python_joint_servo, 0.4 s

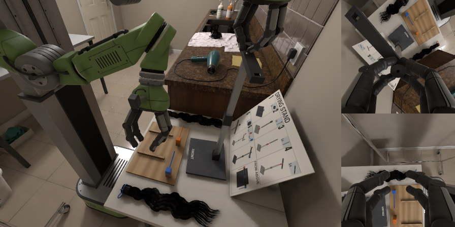R joints -11 -30 79 64 89 152 -64, 439 -237 322, 0 -42 -91, -100 0 0, 32, tips 18 -24 146, 18 24 147, -18 24 147, -18 -24 147. L joints -20 65 35 12 121 146 105, 653 -12 517, 0 0 -100, -81 59 0, 4, tips 19 10 146, 18 -10 146, -18 -11 146, -18 13 146. Torso joints 830. Base. Camera 574 -477 650, -21 73 -65, 96 28 0
right.servo_j([-0.187, -0.526, 1.379, 1.110, 1.554, 2.657, -1.116])
right.gripper.move(0.032)
right.move_thumb(0.018, -0.024, 0.146)
right.move_index(0.018, 0.024, 0.147)
right.move_middle(-0.018, 0.024, 0.147)
right.move_ring(-0.018, -0.024, 0.147)
left.servo_j([-0.352, 1.131, 0.615, 0.210, 2.111, 2.555, 1.837])
left.gripper.move(0.004)
left.move_thumb(0.019, 0.010, 0.146)
left.move_index(0.018, -0.010, 0.146)
left.move_middle(-0.018, -0.011, 0.146)
left.move_ring(-0.018, 0.013, 0.146)
torso.move(0.830)
base.move(0.000, 0.000, 0.000)

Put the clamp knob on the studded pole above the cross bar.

right.servo_j([-0.187, -0.529, 1.394, 1.102, 1.546, 2.666, -1.125])
right.move_index(0.018, 0.024, 0.146)
right.move_middle(-0.018, 0.024, 0.146)
right.move_ring(-0.018, -0.024, 0.146)
left.servo_j([-0.352, 1.151, 0.597, 0.203, 2.104, 2.562, 0.956])
left.gripper.move(0.000)
left.move_thumb(0.018, 0.007, 0.145)
left.move_index(0.018, -0.005, 0.144)
left.move_middle(-0.018, -0.005, 0.143)
left.move_ring(-0.018, 0.006, 0.144)
torso.move(0.827)
